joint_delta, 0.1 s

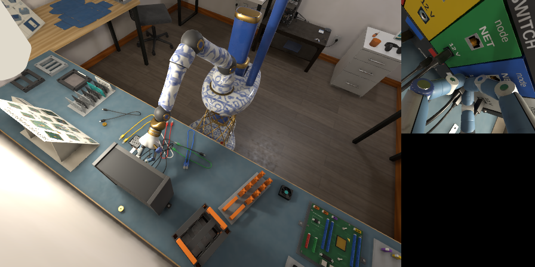R joints 27 43 19 95 12 -8 33, 739 -130 133, 78 -6 -62, 24 -89 39, 2, tips 0 -12 145, 2 0 141, -12 6 144. Torso joints 514. Base. Camera 937 221 953, -49 -18 -85, -45 89 7

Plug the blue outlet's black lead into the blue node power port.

R499506500493499499499498t500506497i498498499m506496497 B500500500
